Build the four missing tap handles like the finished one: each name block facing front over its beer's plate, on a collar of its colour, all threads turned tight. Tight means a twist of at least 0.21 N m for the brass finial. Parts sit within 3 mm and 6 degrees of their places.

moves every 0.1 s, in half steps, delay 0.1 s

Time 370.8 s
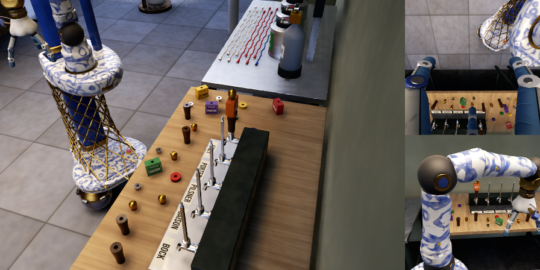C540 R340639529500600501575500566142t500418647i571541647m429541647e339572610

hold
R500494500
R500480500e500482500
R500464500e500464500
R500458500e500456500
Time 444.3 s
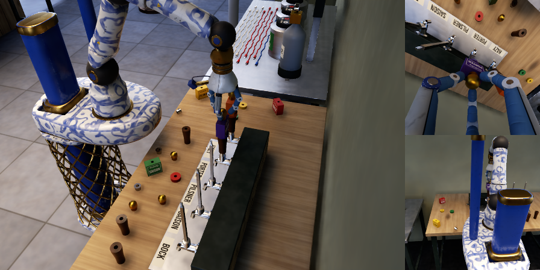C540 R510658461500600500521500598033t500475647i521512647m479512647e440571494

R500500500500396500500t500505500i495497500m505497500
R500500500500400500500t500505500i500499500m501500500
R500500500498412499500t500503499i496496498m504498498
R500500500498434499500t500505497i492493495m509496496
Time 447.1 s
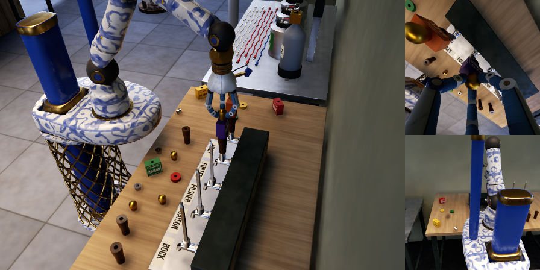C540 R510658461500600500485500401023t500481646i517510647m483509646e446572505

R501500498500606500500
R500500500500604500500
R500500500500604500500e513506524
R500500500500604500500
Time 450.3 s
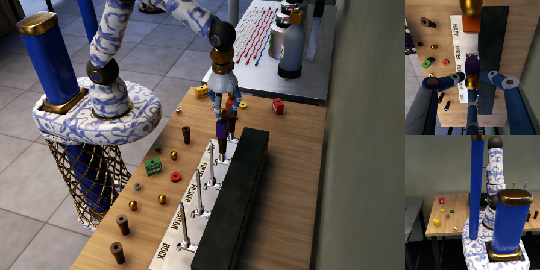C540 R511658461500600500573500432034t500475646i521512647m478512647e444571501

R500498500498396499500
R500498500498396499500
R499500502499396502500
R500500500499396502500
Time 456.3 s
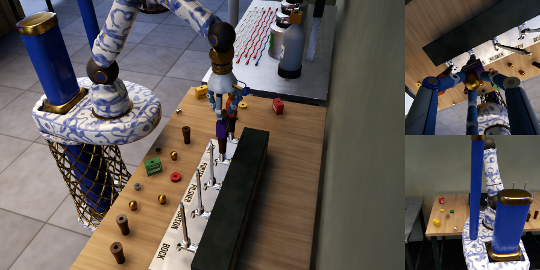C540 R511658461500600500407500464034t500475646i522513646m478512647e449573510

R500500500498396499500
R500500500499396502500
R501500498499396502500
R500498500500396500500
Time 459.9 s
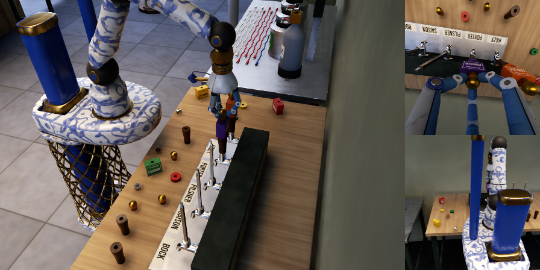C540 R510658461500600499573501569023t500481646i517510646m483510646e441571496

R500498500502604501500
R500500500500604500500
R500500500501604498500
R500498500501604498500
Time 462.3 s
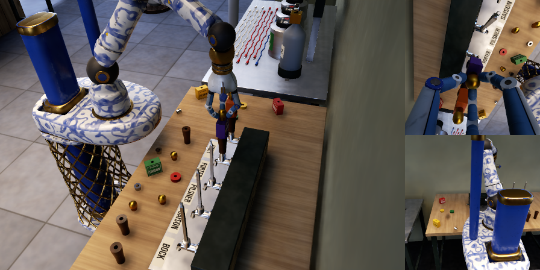C540 R510658461500600500414500551027t500479646i519511646m481511647e453576515

hold
Rm498501500
R500500500500494500500t500499500
R500500500500470500500m499501500
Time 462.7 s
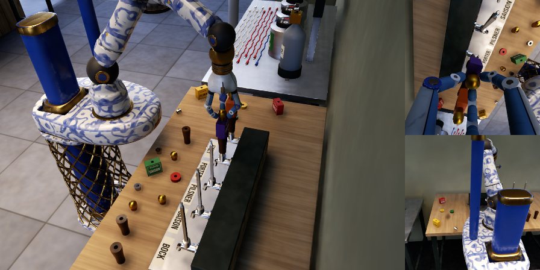C540 R510658461500600500414500551032t500476646i521512647m479511647e453576515

R500500500500442500500t500499500
R500500500500418500500i501500500
R501498498498402499500
R499498497498396499500
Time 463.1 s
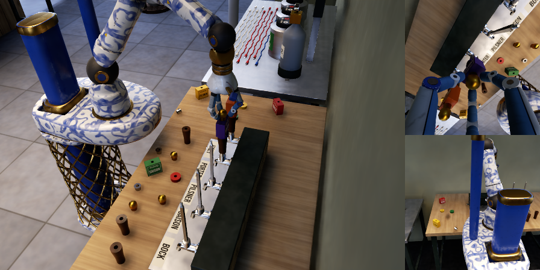C540 R511658461500600500400500502034t500475646i521512647m478512647e450574511

R498498499500396500500
R500500500499396502500
R500500500498396499500
R500498500500396500500
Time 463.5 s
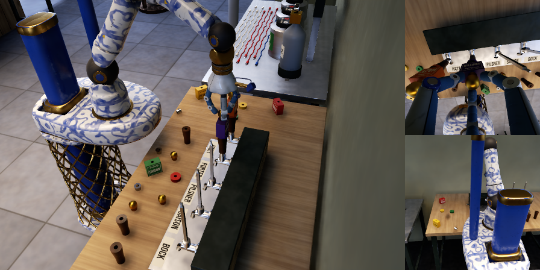C540 R511658461500600500429499429034t500475646i522512647m478512647e448573507

R500498500500394500500
R500500500500394500500
R500500500500396500500
R500500500498396499500
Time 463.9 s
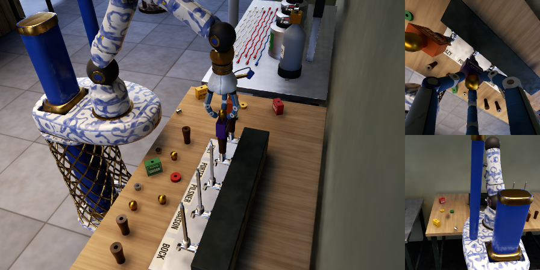C540 R511658461500600500493500400034t500475646i522512647m478512647e446572505

R500500500498394499500
R498500499499394502500
R500500500499396502500
R500500500500396500500
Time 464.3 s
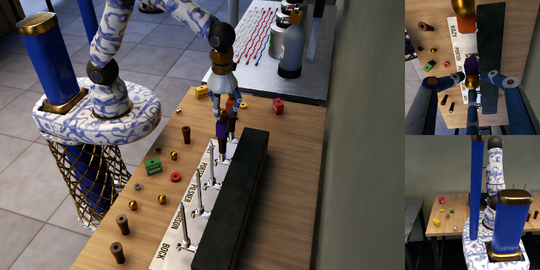C540 R510658461500600500567500426034t500475646i522512647m478512647e444571502

R500498500500394500500
R500498500500394500500
R500500500500394500500t500502500i497499500m503499500
R498500499497394501500t500505500i496498500m505497500
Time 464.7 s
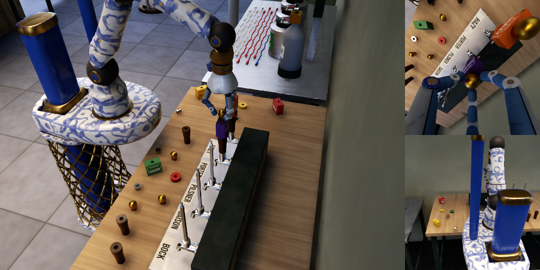C540 R511658461500600500600500497034t500475646i522512647m478512647e443571499

R498500499497396501500i496498500
R500500500500396500500t500505500i496497500m505497500
R500500500500398500500t500505500i500499500m505497500
R500500500500412500500t500503499i496498498m505498498
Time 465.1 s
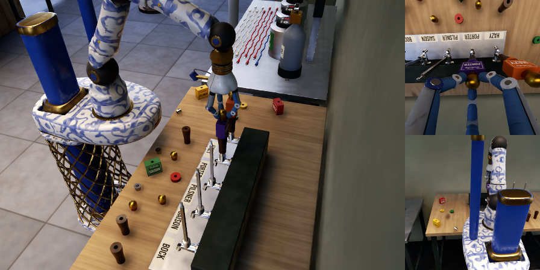C540 R510658461500600500571500571026t500479647i518511647m482510647e441571496

R499500502500434500500t500505497i492495496m509496495
R500500500500488500500t500508496i488492494m512495493
R500498500500544500500t500507497i491494496m510496495
R500498500500580500500t500505498i493496497m508497497
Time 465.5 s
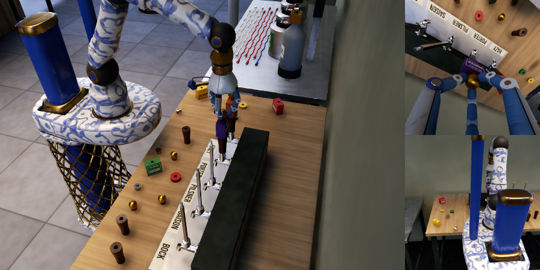C540 R511659461500600500535500594023t500481646i518510646m483509647e441571494

R499498502500598500500i491496496m508496496
R499498502500604500500t500506497i490496496m508495496
R500498500500604500500t500507497i489495495m510494495
R500498500503606499500t500508497e509500518
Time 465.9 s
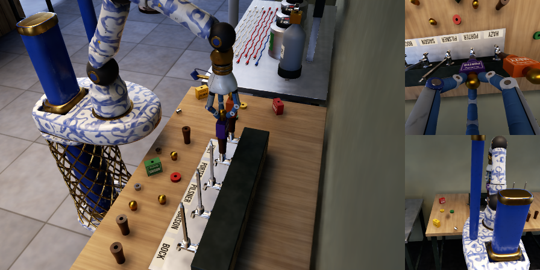C540 R511659461500600499587501550023t500480646i518510646m484509647e442571497

R499498502501606498500
R499498502500604500500i489495495
R502498501500604500500
R502498501501604498500
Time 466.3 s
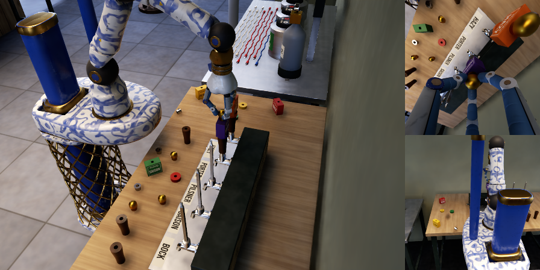C540 R510659461500600500596500472023t500481646i518510646m484509647e443571500

R502498501501604498500
R502500501503606499500
R502500501502602501500
R502498501500588500500
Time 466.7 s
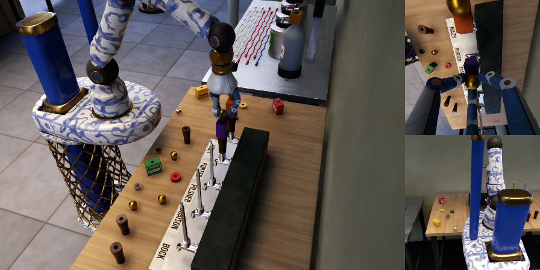C540 R510659461500600500546500411023t500480646i517510646m483509647e445571503

R502498501500570500500
R502498501500540500500
hold
hold
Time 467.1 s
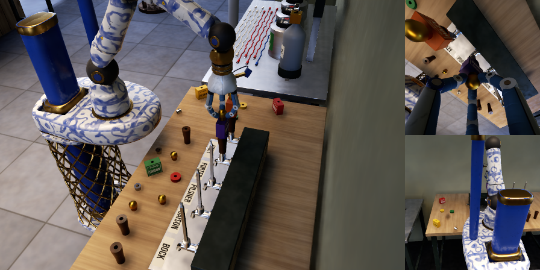C540 R510659461499600500496500400023t500481646i517510646m483509647e446572505

R503500499499518497500t500510495i486493493m515492492
R503500499501536498500t500519490i476487485m525486484
R503498499500540500500t500526484i468482476m533482475
R503498499500540500500i467482475m533481474
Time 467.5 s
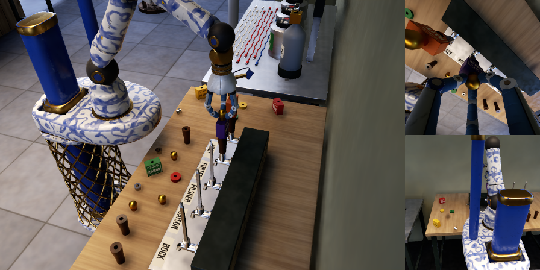C540 R510659461500600500481500402022t500481646i517510646m484509646e446572505

R503498499500540500500
R501498498500540500500
R501498498500542500500
R501498498500542500500
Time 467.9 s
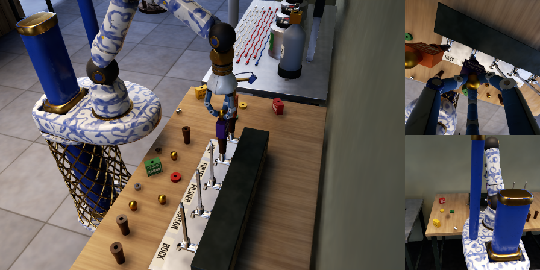C540 R510659461499600500452500412021t500482645i517510646m484509646e447572506

R501498498501542498500
R501498498501542498500
R501498498500540500500
R501498498500540500500
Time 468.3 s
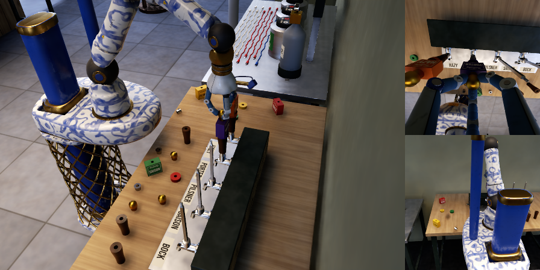C540 R510659461500600500424500435021t500482645i517509646m485510646e448573508

R501498498500542500500
R501498498500542500500i466484476m531480475
R502498496500542500500
R502498496500540500500
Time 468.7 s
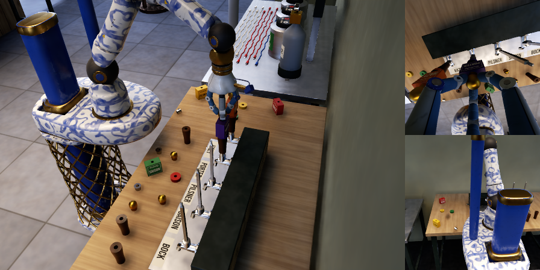C540 R510659461500600500409500458021t500482645i518508646m486511646e449573509

R502498496500530500500i465486475m529478475
R501498498500520500500
R499498497500516500500i464488475m528476475
R499498497500514500500e505502509
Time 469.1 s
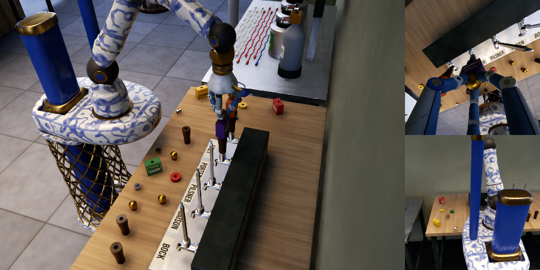C540 R510659461499600500402499480021t500483645i519507646m487512646e450574510

R500498496500514500500i463489475m527475475
R500498496500516500500
R499498497500516500500
R499498497500514500500t501524485i463490475m527474475
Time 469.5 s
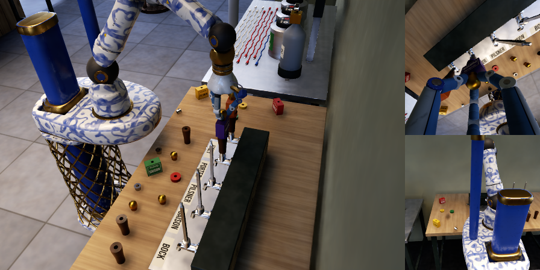C540 R511659461499600500400499492021t500483645i519507646m487512646e451574512

R499498497500514500500
R500500500500496500500
hold
Rt501524486i462490475m527474475
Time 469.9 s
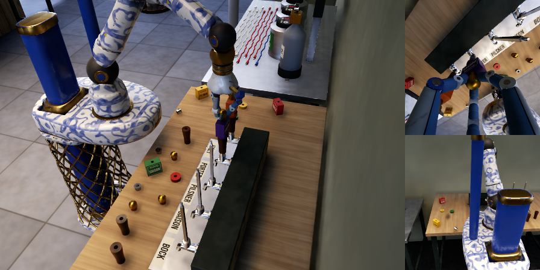C540 R511659461499600500400499495021t500482645i518508646m486511646e451574512

hold
hold
R500500500500494500500t500513494i480492490m516487490
R500500500500486500500t500500499i500499500m501500500
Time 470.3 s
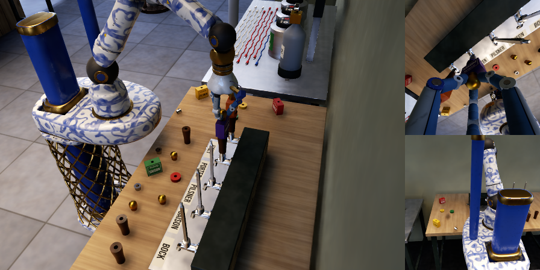C540 R511659461499600500400499493021t500482645i518508646m486511646e451574512

R500500500500482500500t500499500i501500500m500501500
R500496500500480500500i499500500m501500500
R499478502501486498500i500500499m500500499
R496458509501494498500t500500499i500500499m500500499
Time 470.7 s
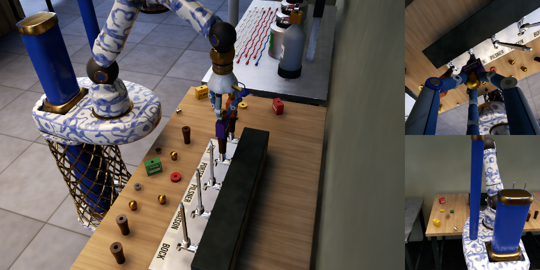C540 R511658461499600500402499479026t500480646i520510647m484512647e450574511

R484448534500494500500t500492500i505503499m492504499
R471456562500492500500t500486501i510507501m487506501
R462482581500492500500m488505501
R457508590502490501500
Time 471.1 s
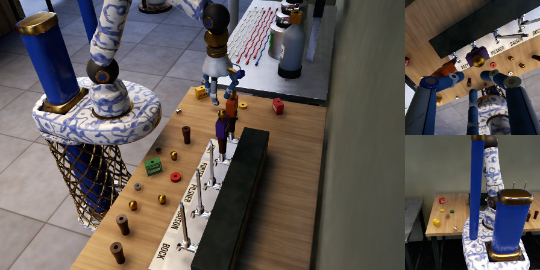C540 R506649471500600500403500474041t500471646i525513646m476515646e441569513

R459530591502488501500
R461544588502490501500i501501500
R463552584502490501500
R464558580502488501500t500499500
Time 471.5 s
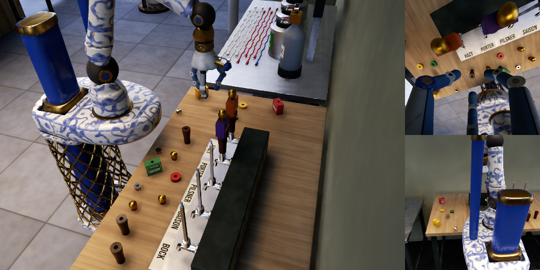C540 R497656491501600500406501466051t500467646i529516647m471517647e426564515

R465562579500488500500
R465562579500490500500
R465562579502490501500
R466562577502490501500
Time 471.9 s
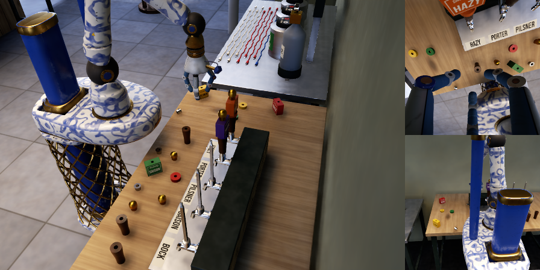C540 R489670509500600500409500458051t500466646i529516647m471517647e421563515

R466562577502488501500
R465562579502488501500
R466562577500490500500
R466562577501490498500
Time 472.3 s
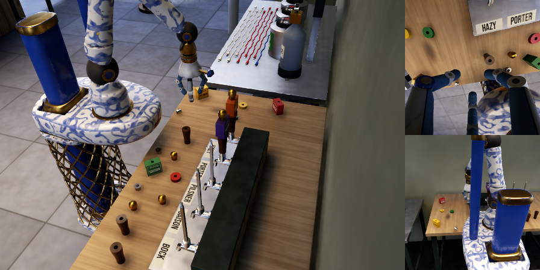C540 R482684526500600500413500450051t500466646i529516647m471517647e424563520

R465562579503490499500
R465562579502488501500
R466562577502488501500
R465564579503490499500
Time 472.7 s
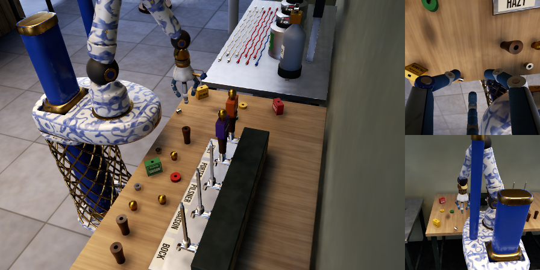C540 R474699543500600499418499443051t500466646i529516647m471517647e430567531

R466562577503490499500e523532568
R468558573502490501500e517536572
R474546561502492501500e510530558
R482532542503494499500e505522540
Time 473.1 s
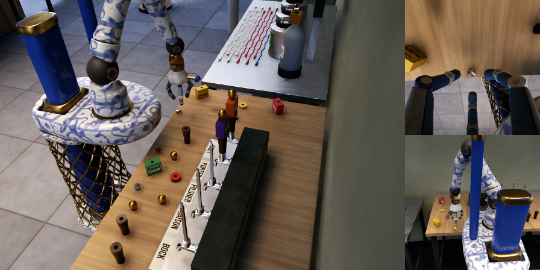C540 R466713561500600499423499437051t500466646i529517647m471517647e435576549

R491516520
hold
hold
hold
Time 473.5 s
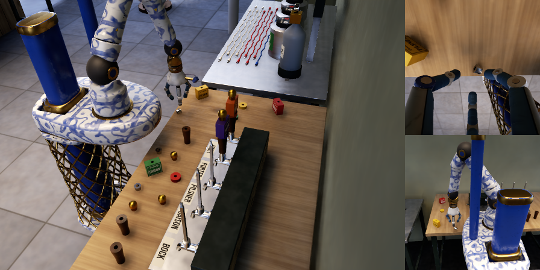C540 R465715563500600500424500435051t500466646i529517647m471517647e436577552

hold
R505520498496500505500i499500500m501499500
R509540495494498508500t500503499i494497498m505497498
R508552497t500501500i498499500m502499500
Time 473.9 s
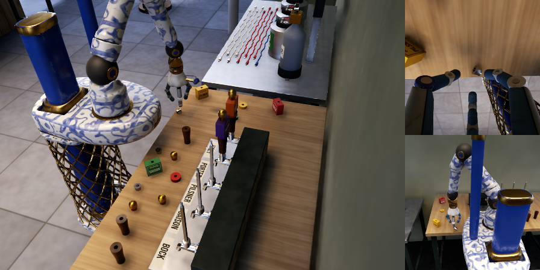C540 R465718563498600498424497435051t500466646i529517647m472517647e437578553

R504554497499500502500t500501500i498499499m502499499
R499544497t500504500i495497499m505497499
R500530500t500499500i500500501m499500500
R500514500t500503499i496498499m503498499
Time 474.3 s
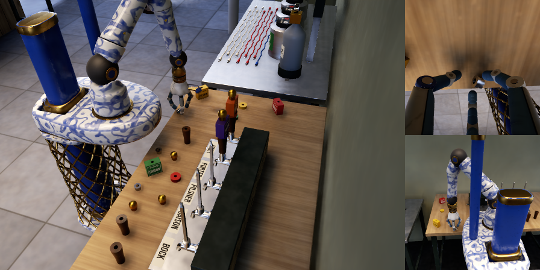C540 R466729562496600497424495435042t500469646i524514646m476514645e447587558

Rt500500501i503502501m497501501
Rm498501501
Rt500500501i499500501m500500501
Rt500505500i496498500m503498500
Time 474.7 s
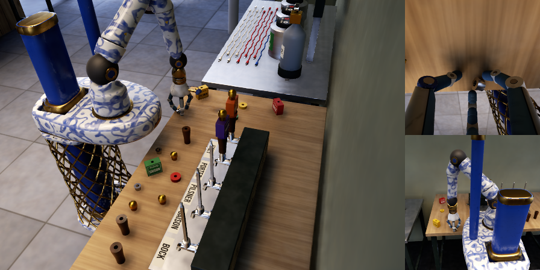C540 R466730562496600497424495435044t500469647i526515646m474515646e448588558

Rm504498500
Rt500505500i496497500m504498500
Rt500505500i496498500m503498500
Rt500505500i496498500m504498500
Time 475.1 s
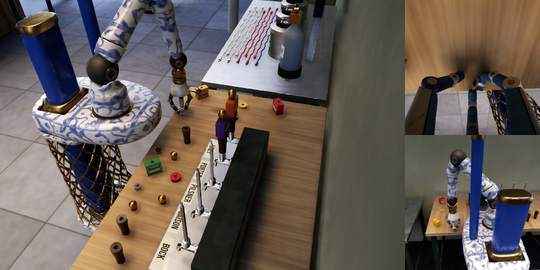C540 R466730562496600497424495435034t500475647i521512646m478513646e448588558

Rt500505500i496498500
Rt500505500i496497500m504498500
Rt500505500i496497500m504498500
Rt500505500i500499500m499500500
